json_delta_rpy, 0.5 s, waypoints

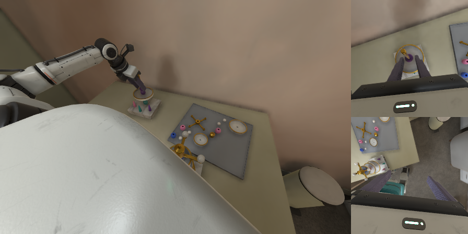R 325 -181 474, 0 0 -100, 0 -100 0, 128. L 393 602 168, 42 11 -90, 27 -96 0, 40. Base. Head 45 49. Camera 126 55 563, 47 46 -75, 70 -71 0

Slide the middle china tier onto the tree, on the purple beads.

{"right": {"position": {"x": -0.2, "y": -0.2, "z": 0.1}}, "left": {"position": {"x": 15.5, "y": -89.3, "z": 14.7}, "rotation": {"roll": -0.2, "pitch": 0.5, "yaw": -5.2}}}
